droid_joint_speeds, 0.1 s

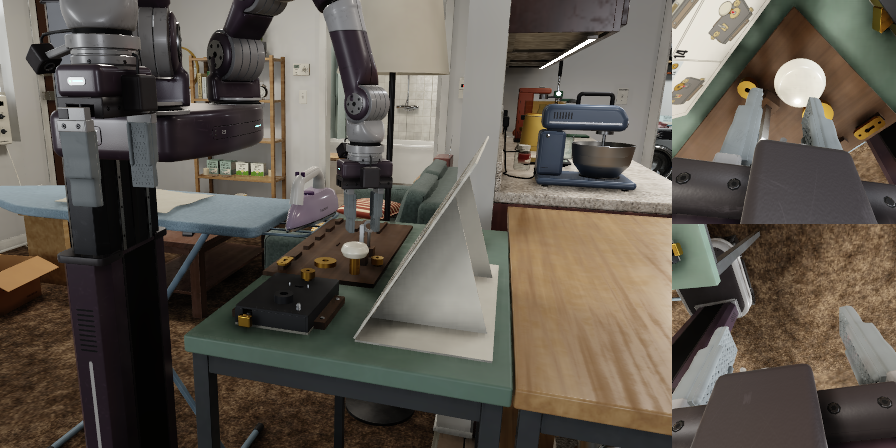R joints 66 12 21 117 1 31 -67, 190 -477 248, 1 1 -100, 0 -100 -1, 94. L joints -32 37 34 88 1 22 -34, 388 -20 102, -1 -1 -100, -90 -43 1, 38. Torso joints 872. Base. Camera 532 -983 352, -19 95 -25, 98 20 1

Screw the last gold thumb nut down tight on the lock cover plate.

[0.00, 0.00, 0.00, 0.00, 0.00, 0.00, 0.00, 0.00, 0.30, 0.02, 0.04, 0.01, 0.10, -0.10, 1.19, 0.60, 0.000, 0.000, 0.000, 0.00]
